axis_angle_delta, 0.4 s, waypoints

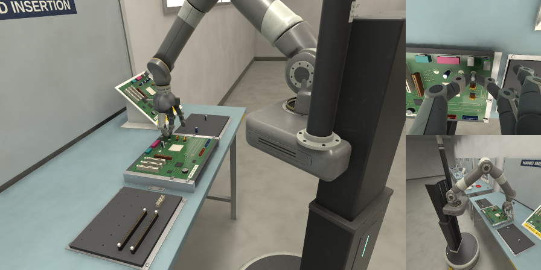R 606 161 83, -2 2 -100, 55 -83 -2, 7, tips 0 -17 176, 30 94 176, 0 13 179, -30 96 176. Base. Camera -322 658 575, 72 -53 -45, -61 -79 -6

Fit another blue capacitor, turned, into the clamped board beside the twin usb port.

position: 0.0 -0.1 -0.6; rotation: 1.00 -0.01 0.07 0.2; gripper: 0.0; thumb: 0.0 0.7 -0.3; index: 0.0 0.0 0.0; middle: 0.0 -1.0 -0.4; ring: 0.0 0.0 0.0
base: 0.0 0.0 0.0
